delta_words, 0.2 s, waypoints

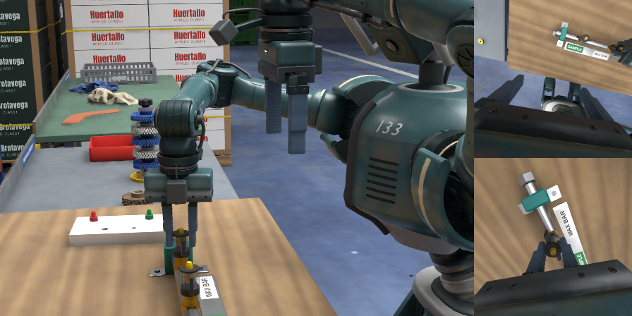R -100 415 1075, 0 100 0, 100 0 -3, 28. L 59 184 848, 0 100 0, -18 0 98, 110. Base. Camera 512, 0 25 97, 100 1 0

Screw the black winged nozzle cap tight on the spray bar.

R up 1 cw 1 close 13 L right 0 B500500500
